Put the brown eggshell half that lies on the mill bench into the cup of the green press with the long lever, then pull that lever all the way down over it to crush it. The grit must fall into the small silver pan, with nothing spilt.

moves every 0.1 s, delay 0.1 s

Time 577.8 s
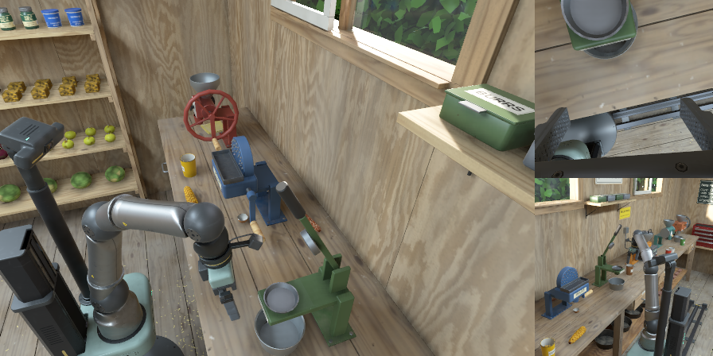C536 R480670366517599500521496402110e397648405

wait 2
Re503500505
hold
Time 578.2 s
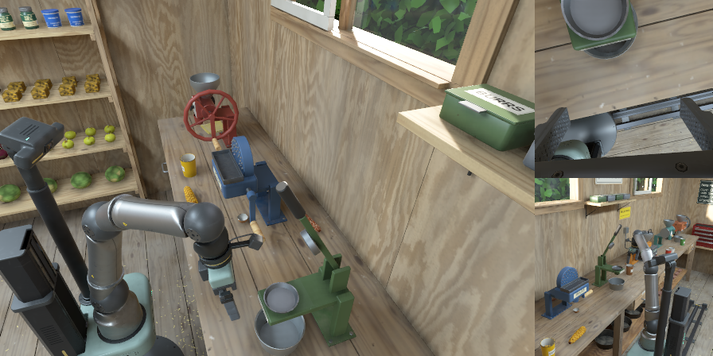C536 R480670366517599500521496402110e397648405

Re504501508
hold
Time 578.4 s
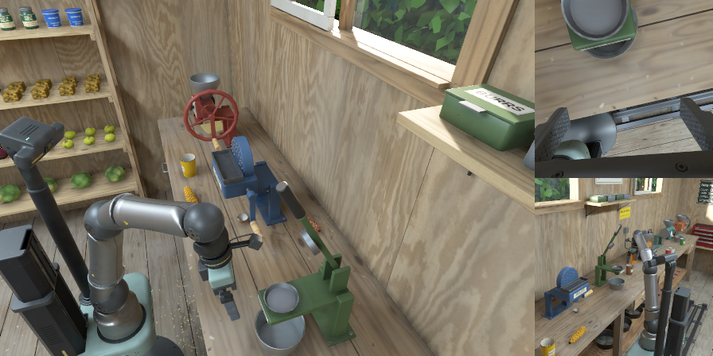C536 R480670366517599500521496402110e398648406

Re506501508
Re507501510
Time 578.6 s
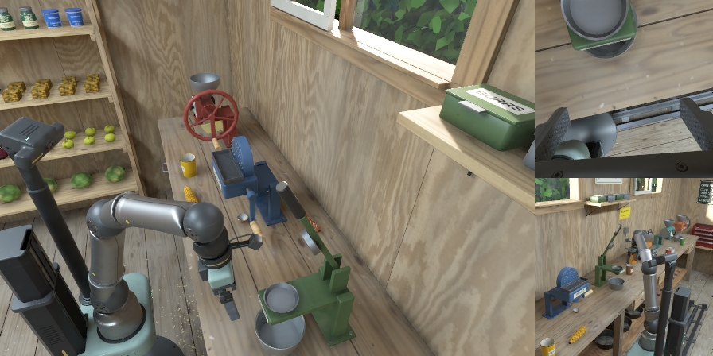C536 R480670366517599500521496402110e398648408

Re507501510
Re506502509
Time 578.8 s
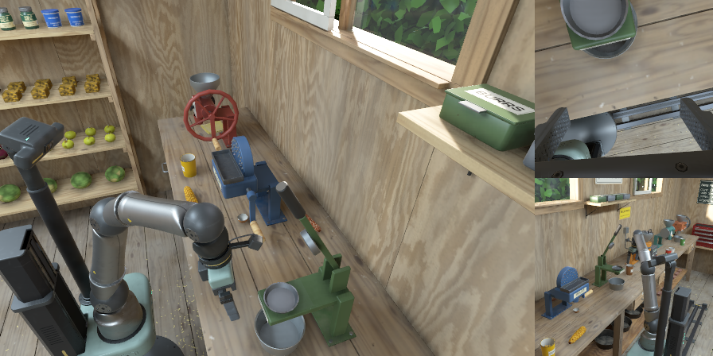C536 R480670366517599500521496402110e400648410

Re507502509
Re508503509
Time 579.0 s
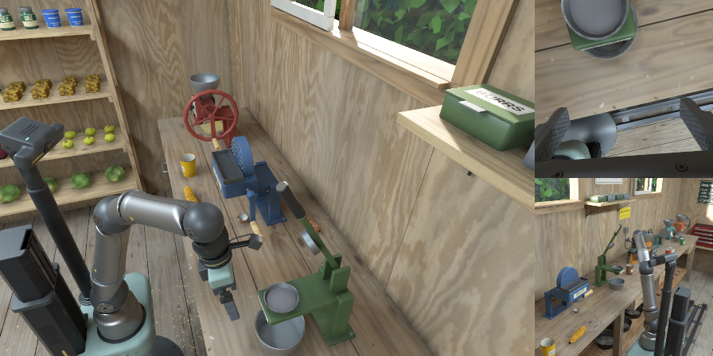C536 R480670366517599500521496402110e401649412

Re509503510
Re511504511
